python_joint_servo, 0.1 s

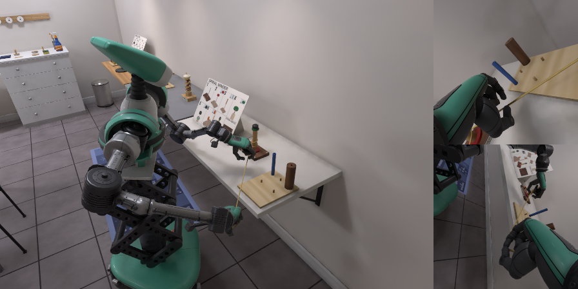R joints 75 102 -89 103 140 -57 -113, 380 -422 58, 29 6 -95, 10 99 9, 0, tips 18 40 107, 19 53 109, 7 45 63, -10 43 56, -22 42 51. L joints 30 15 -45 117 -4 -76 32, 505 -19 76, 31 -4 -95, -90 30 -31, 5, tips 18 -32 106, 18 -62 108, 6 -43 74, -10 -41 66, -22 -39 60. Torso joints 231. Base. Camera 299 -1115 840, 5 85 -52, 100 -8 -4
right.servo_j([1.310, 1.780, -1.551, 1.790, 2.441, -0.996, -1.968])
right.gripper.move(0.000)
right.move_thumb(0.018, 0.040, 0.107)
right.move_index(0.019, 0.053, 0.109)
right.move_middle(0.007, 0.045, 0.063)
right.move_ring(-0.010, 0.043, 0.056)
right.move_little(-0.022, 0.042, 0.051)
left.servo_j([0.530, 0.256, -0.786, 2.041, -0.071, -1.321, 0.562])
left.gripper.move(0.005)
left.move_thumb(0.018, -0.032, 0.106)
left.move_index(0.018, -0.062, 0.108)
left.move_middle(0.006, -0.043, 0.074)
left.move_ring(-0.010, -0.041, 0.066)
left.move_little(-0.022, -0.039, 0.060)
torso.move(0.231)
base.move(0.000, 0.000, 0.000)

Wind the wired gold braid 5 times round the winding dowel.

right.servo_j([1.310, 1.781, -1.552, 1.788, 2.441, -0.999, -1.972])
right.move_thumb(0.019, 0.052, 0.099)
right.move_index(0.021, 0.041, 0.101)
right.move_little(-0.021, 0.041, 0.052)
left.servo_j([0.520, 0.260, -0.782, 2.033, -0.070, -1.296, 0.569])
left.gripper.move(0.006)
left.move_middle(0.006, -0.043, 0.075)
left.move_little(-0.021, -0.039, 0.059)
